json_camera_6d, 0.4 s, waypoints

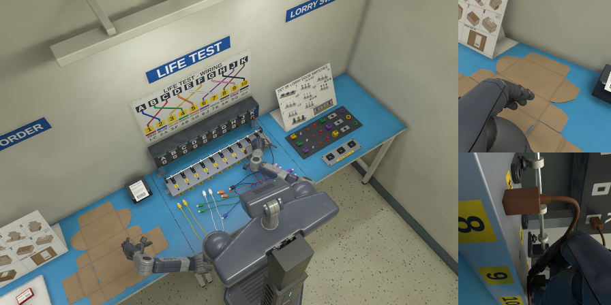R 206 -52 2174, 58 -14 80, -49 -85 21, 0, tips 7 41 121, 15 64 126, 6 45 63, -10 43 56, -22 42 51. L -447 442 1736, 13 -12 98, 99 10 -12, 96, tips 15 12 123, 21 -106 124, 4 -106 125, -13 -107 122, -28 -104 102. Base. Camera 1855, -5 -54 -84
{"right": {"position": [0.206, -0.052, 2.174], "rotation": [-0.651, 0.512, 0.561, -0.487, -0.848, 0.209], "gripper": 0.000, "thumb": [0.007, 0.041, 0.121], "index": [0.015, 0.064, 0.126], "middle": [0.006, 0.045, 0.063], "ring": [-0.010, 0.043, 0.056], "little": [-0.022, 0.042, 0.051]}, "left": {"position": [-0.447, 0.442, 1.736], "rotation": [0.079, -0.988, -0.131, 0.988, 0.095, -0.120], "gripper": 0.096, "thumb": [0.015, 0.012, 0.123], "index": [0.021, -0.106, 0.124], "middle": [0.004, -0.106, 0.125], "ring": [-0.013, -0.107, 0.122], "little": [-0.028, -0.104, 0.102]}, "base": [0.000, 0.000, 0.000]}

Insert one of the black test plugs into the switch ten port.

{"right": {"position": [0.203, -0.058, 2.172], "rotation": [-0.608, 0.590, 0.531, -0.491, -0.806, 0.332], "gripper": 0.000, "thumb": [0.017, 0.058, 0.116], "index": [0.020, 0.036, 0.116], "middle": [0.006, 0.045, 0.063], "ring": [-0.010, 0.043, 0.055], "little": [-0.021, 0.041, 0.051]}, "left": {"position": [-0.446, 0.440, 1.736], "rotation": [0.080, -0.988, -0.130, 0.988, 0.096, -0.119], "gripper": 0.096, "thumb": [0.015, 0.012, 0.123], "index": [0.021, -0.106, 0.124], "middle": [0.004, -0.106, 0.125], "ring": [-0.013, -0.107, 0.122], "little": [-0.028, -0.104, 0.102]}, "base": [0.000, 0.000, -0.001]}
